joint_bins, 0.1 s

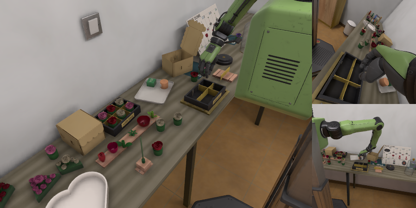R joints -58 115 98 35 45, 368 -357 131, 4 3 -100, 17 99 3, 13, tips 15 33 124, 24 61 126, 6 61 125, -10 40 66. Torso joints 773. Base. Camera 14 542 723, 46 -62 -63, -82 -57 -4

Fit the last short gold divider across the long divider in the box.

129 125 122 130 138 35 128 128 128 128 128 128 128 128 128 128 128 128 128 128 128 128
